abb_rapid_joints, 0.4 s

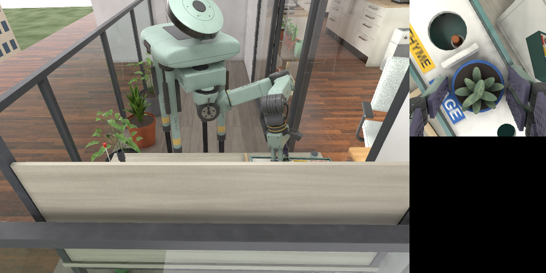R joints -73 107 70 116 82 96 -78, 675 114 134, 25 15 -96, 53 -85 0, 67. Torso joints 619. Base. Camera 1230 -437 807, -74 31 -59, 40 92 -3
MoveAbsJ [-73.5,107.1,69.8,116.3,82.2,96.2,-77.8], vmax, fine, tool0;
g_MoveTo 66.5;
Set_torso [619.1];
Set_base [0.0,0.0,0.0];

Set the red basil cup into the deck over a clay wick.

MoveAbsJ [-73.2,108.8,67.8,114.2,80.1,97.7,-76.6], vmax, fine, tool0;
g_MoveTo 72.4;
